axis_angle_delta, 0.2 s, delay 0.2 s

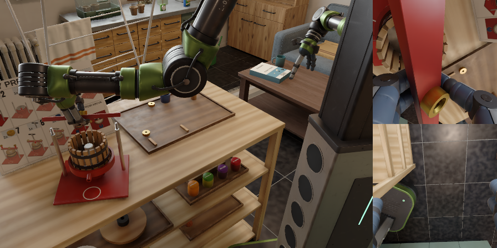R 595 -223 144, 5 2 -100, 52 -85 1, 126, tips 0 -75 146, 12 74 147, -12 74 147. L 231 670 214, 25 -22 -94, 96 -7 27, 0, tips 0 2 141, 12 -2 143, -12 -4 144. Base. Camera -570 470 718, 82 -12 -56, -15 -99 0

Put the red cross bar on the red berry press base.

right position: 0.0 0.0 0.0; rotation: 0.67 -0.75 -0.01 0.1
left position: 1.0 0.1 -0.1; rotation: -0.07 -0.99 -0.10 17.2; thumb: 0.0 -1.4 -0.7; index: 0.0 1.2 -0.6; middle: 0.0 1.4 -0.7
base: 0.0 0.0 0.0
